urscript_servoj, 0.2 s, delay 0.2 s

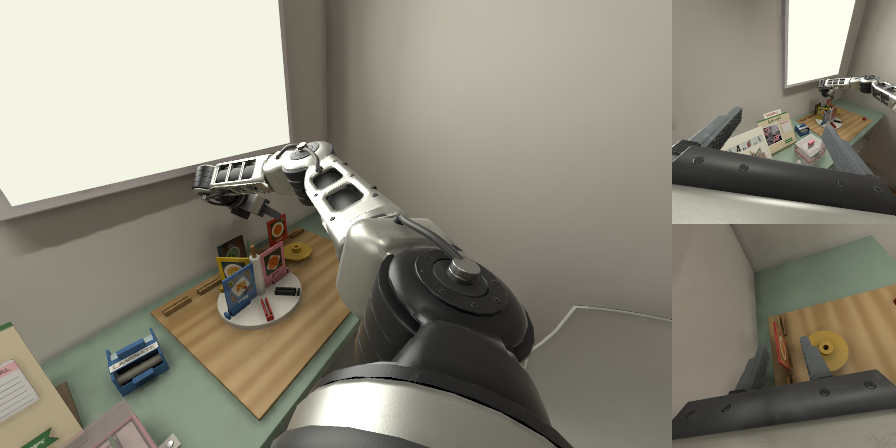R joints 100 54 -121 52 -119 86 108, 477 -657 147, -18 -73 -66, -96 27 -4, 44. L joints 19 58 46 135 -63 74 -11, 304 240 439, 60 -79 -11, -79 -57 -22, 110. Torso joints 331. Base. Head -70 28. Camera 71 -86 472, 29 -83 -47, -94 -33 0
servoj([1.7431, 0.9481, -2.1060, 0.9009, -2.0851, 1.5027, 1.8867]) # right
rq_move(153) # right
servoj([0.3374, 1.0116, 0.7964, 2.3536, -1.0935, 1.2855, -0.1840]) # left
rq_move(0) # left
set_torso([0.331])
set_base([0.000, 0.000, 0.0000])
set_head([-1.2294, 0.4942])

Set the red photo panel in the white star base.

servoj([1.6872, 0.9151, -2.1003, 0.7503, -2.0830, 1.4200, 1.8238]) # right
set_base([0.000, 0.000, 0.0001])
set_head([-1.2271, 0.4946])
